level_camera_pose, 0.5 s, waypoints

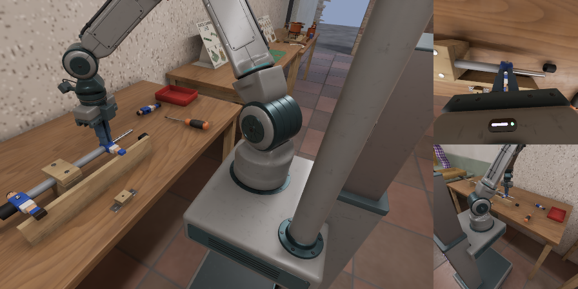R -313 394 547, -1 100 0, 24 0 97, 8. Base. Camera 490, 2 59 81, 100 -3 0
R422598387499600500524500597008 B500500500

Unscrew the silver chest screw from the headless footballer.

R422598387499600499511501599005
